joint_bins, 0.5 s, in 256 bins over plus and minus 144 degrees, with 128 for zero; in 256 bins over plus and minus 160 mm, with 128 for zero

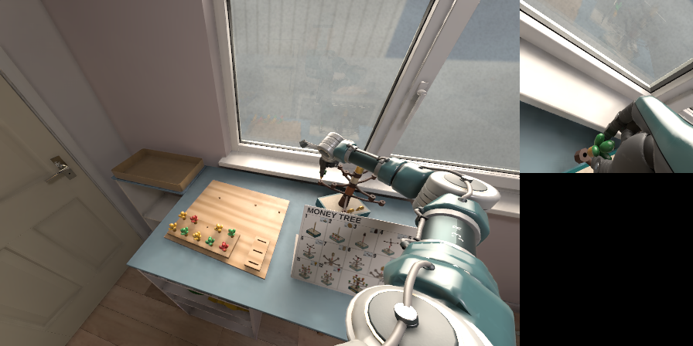R joints 56 79 -63 81 49 -68 69, 513 -606 1106, -3 -2 -100, 51 -86 0, 11, tips 15 29 124, 15 63 126, 6 45 63, -10 42 56, -22 42 51. Torso joints 885. Base. Head -30 40. Camera 127 -50 1616, 66 -38 -64, -50 -87 0

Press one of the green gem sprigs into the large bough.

126 129 128 128 128 132 130 0 128 128 128 128 128 128 128 128 128 128 128 128 128 128 128 128 128 128 128 128 128
